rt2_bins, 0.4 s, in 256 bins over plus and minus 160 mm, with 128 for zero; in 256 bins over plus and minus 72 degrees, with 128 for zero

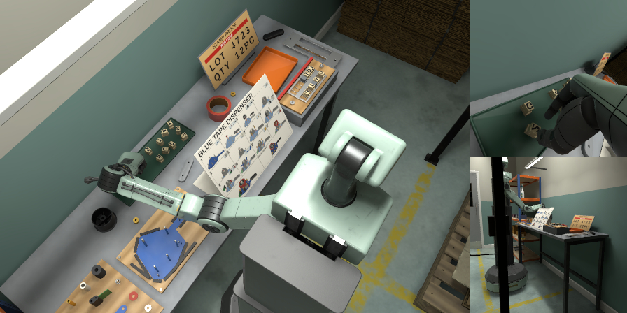R 4 697 920, 3 1 -100, 90 43 3, 11, tips 20 35 148, 21 77 150, 8 52 90, -13 48 80. Base. Camera -364 -37 2296, 40 29 -87, 55 -83 -2

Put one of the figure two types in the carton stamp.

0 126 128 122 128 128 128 230 128 128 128 128 128 128 128 128 128 128 128 128 128 128 128
